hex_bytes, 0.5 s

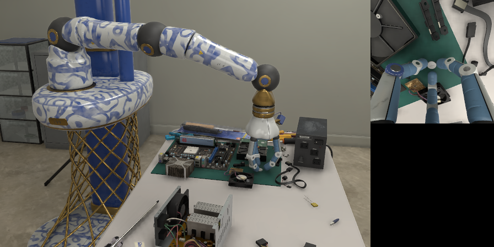R 208 478 995, 0 100 0, 24 0 -97, 20, tips 0 -18 147, 15 9 147, -15 9 147. Camera 497, 0 33 94, 100 1 0

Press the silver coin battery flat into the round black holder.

7F8800830800800800DCB800800800800800800800800800
